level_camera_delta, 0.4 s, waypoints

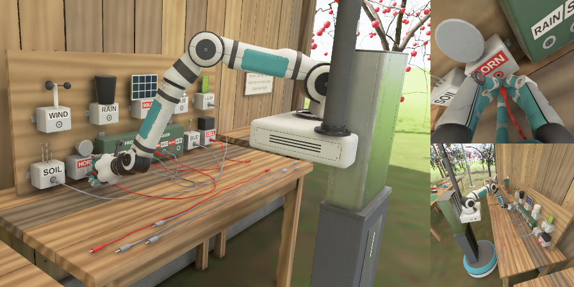R -409 461 1266, -73 40 55, 32 92 -23, 7, tips 0 -13 142, 11 -3 146, 7 9 143, -6 8 142, -10 -3 146. Base. Camera 514, 1 25 97, 100 -6 0

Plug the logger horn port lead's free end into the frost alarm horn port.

R492500506500500500507t500516489i461510461m480475473r520477475l537512463 B500500500
